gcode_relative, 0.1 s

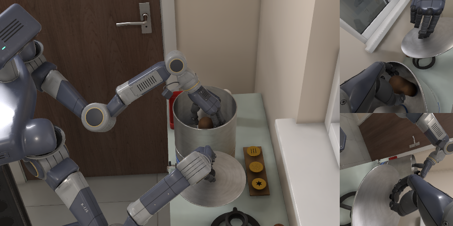R 528 -304 302, 50 2 -87, -4 100 0, 23, tips 15 27 124, 24 64 125, 6 66 125, -10 43 56, -22 41 51. L 590 -103 294, 0 1 -100, -65 76 0, 53, tips 15 -12 124, 24 -81 125, 6 -81 125, -10 -40 66, -22 -39 59. Base. Camera 161 -1295 1569, 18 70 -69, 95 -30 -5

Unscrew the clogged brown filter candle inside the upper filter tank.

T1 G91 G1 X0.0 Y0.0 Z0.0 A0.0 B0.0 C0.0 S9.0
T2 G91 G1 X0.2 Y-0.5 Z0.1 A0.0 B0.0 C5.9 S35.5
T2 M100 (thumb) 0.0 2.8 0.0
T2 M100 (index) 0.2 -3.1 0.1
T2 M100 (middle) 0.0 -3.0 0.1
